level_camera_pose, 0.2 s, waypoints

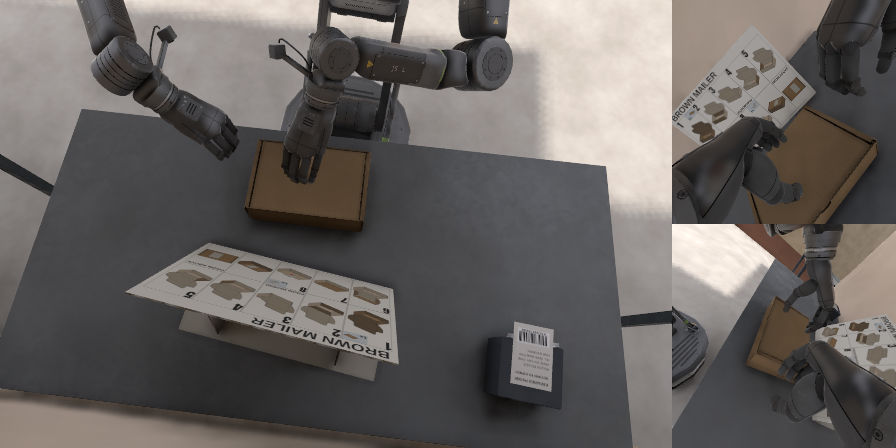R -234 741 419, 1 100 0, 95 -1 -32, 32, tips 15 23 124, 21 70 126, 4 70 125, -13 71 121, -28 72 109. L -58 739 374, -1 100 -4, 45 4 89, 66, tips 15 -7 124, 21 -87 125, 4 -87 125, -12 -88 122, -27 -87 110. Base. Camera 1655, 1 95 30, 100 -1 0
R441685355501600500595499468032t500500500i500500500m500500500r500500500l500500500 L485685344499600496545504589066t500500500i500500500m500500500r500500500l500500500 B500500500

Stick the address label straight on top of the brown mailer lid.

R442686354501600500595499468031m500500501 L486685343499600496545504589066r500501500l500498499 B531537459
